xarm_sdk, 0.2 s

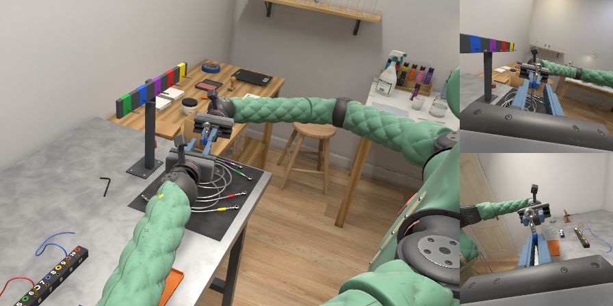R 684 18 1057, -37 93 0, 93 37 0, 9. L 657 83 1083, 37 -93 0, -93 -37 0, 30. Camera 176 823 1611, 40 -75 -52, -84 -53 12
right.set_servo_cartesian([684.2, 17.6, 1057.1, -115.2, -89.8, 46.8])
right.set_gripper_position(66)
left.set_servo_cartesian([657.4, 83.0, 1083.0, 13.3, -89.8, 98.2])
left.set_gripper_position(232)

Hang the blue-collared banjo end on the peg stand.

right.set_servo_cartesian([684.3, 17.7, 1057.2, -103.2, -89.9, 34.7])
right.set_gripper_position(1)
left.set_servo_cartesian([660.8, 74.7, 1083.2, 25.5, -89.8, 86.0])
